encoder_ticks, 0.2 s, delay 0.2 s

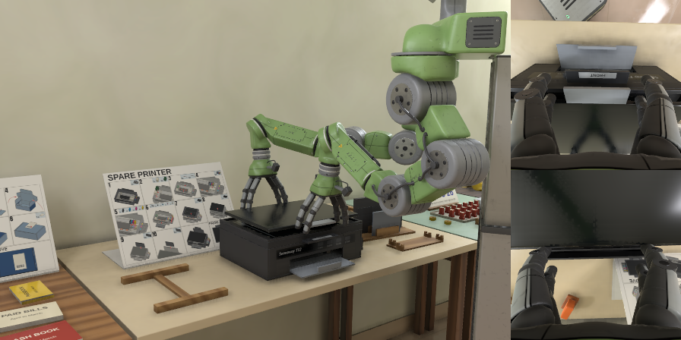R joints 3 21 58 24 131 140 69, 594 -201 144, -11 9 -99, 57 82 1, 126, tips 18 -74 147, 18 74 146, -18 74 147, -18 -74 147. L joints -42 -40 85 71 51 -138 -31, 356 -37 144, 12 -7 -99, 57 82 1, 126, tips 19 74 147, 18 -74 146, -18 -74 147, -18 74 147. Torso joints 710. Base. Camera -19 1464 567, 36 -92 -17, -93 -36 0
2078,2291,2703,2321,3537,3642,2837,126,18,-74,147,18,74,146,-18,74,147,-18,-74,147,1573,1593,3010,2860,2628,474,1696,126,19,74,147,18,-74,146,-18,-74,147,-18,74,147,710,0,0,2048

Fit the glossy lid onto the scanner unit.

2072,2283,2683,2334,3550,3630,2851,126,22,-73,147,18,71,148,-18,74,147,-18,-74,147,1581,1604,2983,2868,2612,505,1675,126,19,74,147,18,-74,146,-18,-73,147,-18,75,146,710,0,0,2048
